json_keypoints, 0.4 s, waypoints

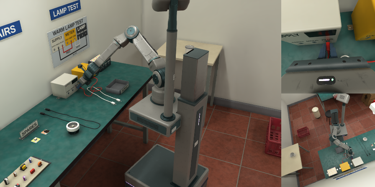R 664 183 39, 61 15 -77, 23 -97 -1, 11. Base. Camera -768 1280 1008, 53 -68 -51, -79 -61 -1
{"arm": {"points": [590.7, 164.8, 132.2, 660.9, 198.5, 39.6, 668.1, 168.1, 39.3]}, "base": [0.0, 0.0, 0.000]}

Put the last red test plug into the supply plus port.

{"arm": {"points": [604.3, 167.9, 131.2, 676.8, 196.4, 39.4, 681.4, 176.9, 39.2]}, "base": [0.1, 0.0, 0.001]}
